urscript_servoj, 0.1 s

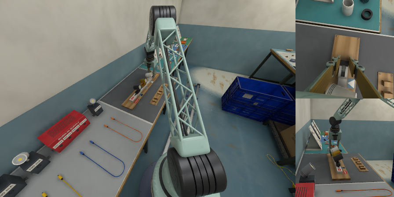R joints 24 56 74 -14 38 45, 946 -459 46, 14 -22 -97, -85 -52 0, 35. Torso joints 66. Base. Head -32 45. Camera 49 167 716, 60 -38 -70, -53 -85 0
servoj([0.4162, 0.9730, 1.2972, -0.2368, 0.6667, 0.7800])
rq_move(204)
set_torso([0.066])
set_base([0.000, 0.000, 0.0000])
set_head([-0.5601, 0.7820])

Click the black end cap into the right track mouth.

servoj([0.4120, 0.9638, 1.3143, -0.2379, 0.6646, 0.7859])
rq_move(255)
set_base([0.000, 0.000, -0.0003])
set_head([-0.5578, 0.7819])
